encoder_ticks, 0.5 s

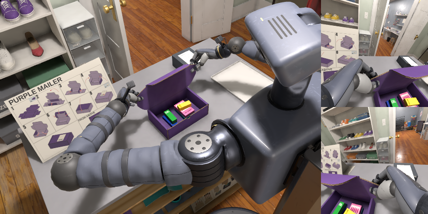R joints 44 45 -47 96 73 -41 45, 608 -118 168, -2 74 -67, 100 4 2, 0, tips 15 39 125, 21 52 126, 4 53 125, -13 52 122, -28 49 110. L joints 78 62 -99 107 50 -17 93, 581 166 171, 11 -74 -67, -99 -12 -2, 0, tips 15 -38 124, 21 -51 126, 4 -51 125, -12 -49 122, -27 -49 109. Torso joints 777. Base. Camera -218 448 988, 62 -29 -73, -50 -86 -8
2547,2559,1508,3139,2875,1585,2564,0,15,39,125,21,52,126,4,53,125,-13,52,122,-28,49,110,2941,2758,925,3265,2622,1851,3105,0,15,-38,124,21,-51,126,4,-51,125,-12,-49,122,-27,-49,109,777,0,0,2048

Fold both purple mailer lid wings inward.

2372,2522,1602,3350,2334,1489,3060,0,17,57,118,20,40,121,4,49,123,-12,48,120,-28,50,110,2664,2736,1172,3448,2133,1480,3562,0,16,-55,117,20,-41,122,5,-47,123,-12,-46,121,-27,-49,109,777,0,0,2048
